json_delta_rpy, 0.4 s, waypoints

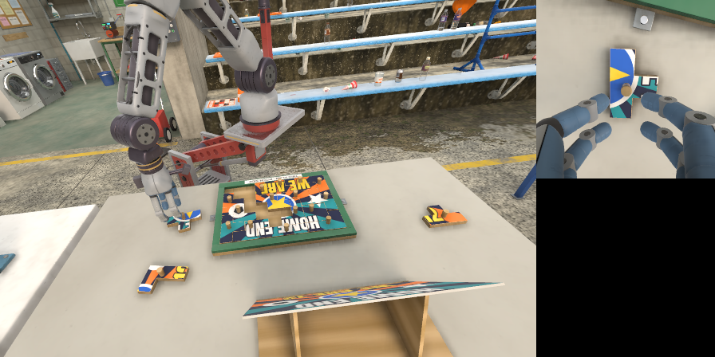R 322 -526 858, 0 0 -100, 80 -60 0, 34, tips 18 -25 146, 18 25 147, -18 25 147, -18 -25 147. Base. Camera 872 -768 1335, -48 63 -61, 83 55 -8

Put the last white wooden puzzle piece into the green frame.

{"arm": {"position": {"x": 3.5, "y": 1.9, "z": -19.3}, "rotation": {"roll": -0.1, "pitch": 0.0, "yaw": 0.0}, "grip": 0.15, "thumb": {"thumb_x": 0.0, "thumb_y": 8.2, "thumb_z": 0.0}, "index": {"index_x": 0.0, "index_y": -9.3, "index_z": 0.0}, "middle": {"middle_x": 0.0, "middle_y": -9.2, "middle_z": 0.0}, "ring": {"ring_x": 0.0, "ring_y": 9.3, "ring_z": 0.0}}, "base": {"forward": 0.0, "left": -0.1, "turn_left": 0.0}}
